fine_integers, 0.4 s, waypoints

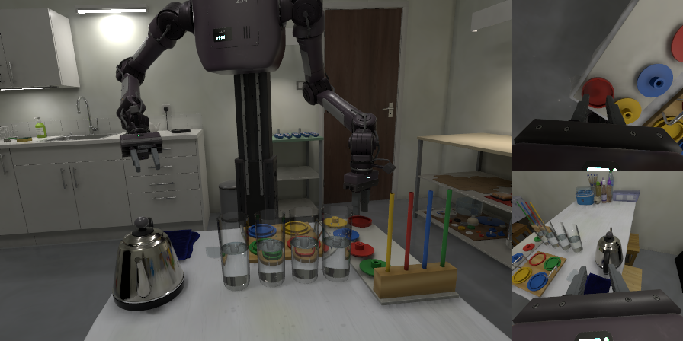R 397 -189 240, 65 54 -53, 64 -77 0, 40. L 179 392 54, 0 0 -100, 74 -67 0, 30. Base. Camera 1125 280 395, -95 -22 -22, -21 98 -4
39736,-18892,23976,-23445,-8460,-13019,3991,17888,39207,5428,28738,12682,60,3030,0,0,0

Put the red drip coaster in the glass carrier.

39751,-18897,23970,-23465,-8473,-12993,3991,17900,39158,2782,28735,12670,68,5230,-11,13,0
